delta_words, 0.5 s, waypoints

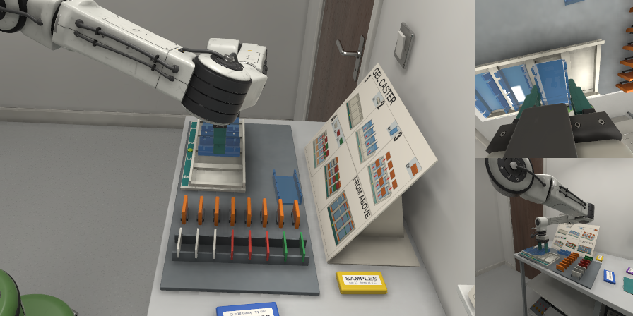R -14 634 986, 0 100 -9, -1 -9 -100, 56. Base. Camera 707, 3 57 82, 100 -5 0

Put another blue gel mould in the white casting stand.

R right 1 down 20 close 6 B500500500
